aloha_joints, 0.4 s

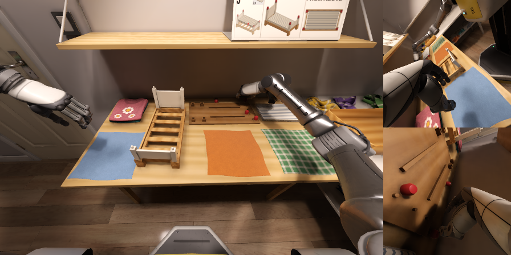R joints 53 48 -33 75 77 -54 -71, 849 -330 833, 62 -13 -77, 20 98 -1, 26, tips 14 22 134, 17 80 135, 7 47 80, -11 44 72. L joints 8 97 14 120 133 -77 -57, 446 395 983, 14 0 -99, -1 100 0, 49, tips 13 -18 134, 25 -84 135, 6 -83 135, -11 -84 131. Torso joints 575. Base. Head 0 45. Camera 136 1 1276, 70 0 -71, 0 -100 0
[0.148, 1.693, 0.236, 2.095, 2.328, -1.342, -0.989, 0.47, 0.013, -0.018, 0.134, 0.025, -0.084, 0.135, 0.006, -0.083, 0.135, -0.011, -0.084, 0.131, 0.925, 0.838, -0.572, 1.303, 1.351, -0.935, -1.233, 0.25, 0.014, 0.022, 0.134, 0.017, 0.080, 0.135, 0.007, 0.047, 0.080, -0.011, 0.044, 0.072, 0.575, 0.000, 0.000, 0.000, 0.001, 0.786]

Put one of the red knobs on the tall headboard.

[0.148, 1.693, 0.236, 2.095, 2.328, -1.342, -0.989, 0.47, 0.014, -0.019, 0.134, 0.025, -0.083, 0.135, 0.006, -0.083, 0.135, -0.011, -0.084, 0.131, 0.930, 0.836, -0.563, 1.266, 1.372, -0.934, -1.263, 0.25, 0.014, 0.022, 0.134, 0.016, 0.080, 0.135, 0.007, 0.047, 0.080, -0.010, 0.044, 0.071, 0.575, 0.000, 0.000, 0.000, 0.002, 0.786]
